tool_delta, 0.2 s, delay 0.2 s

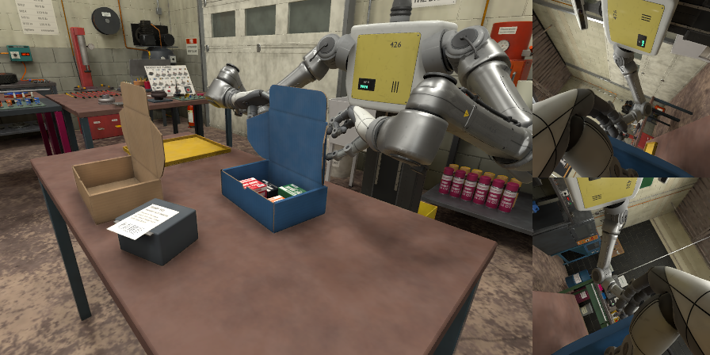R 11 196 899, 36 60 -71, 79 -60 -11, 54, tips 13 16 134, 25 86 135, 7 86 135, -11 87 131. L 159 195 687, -56 61 57, -15 60 -78, 54, tips 13 -16 134, 26 -86 135, 7 -86 136, -11 -44 71. Base. Camera 383, 0 38 93, 100 -1 0

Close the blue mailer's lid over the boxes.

R476489522500500500500t500500500i500499500m500499500r500501500 L476510523500500500501t500500500i500500500m500500500r500500499 B500500500
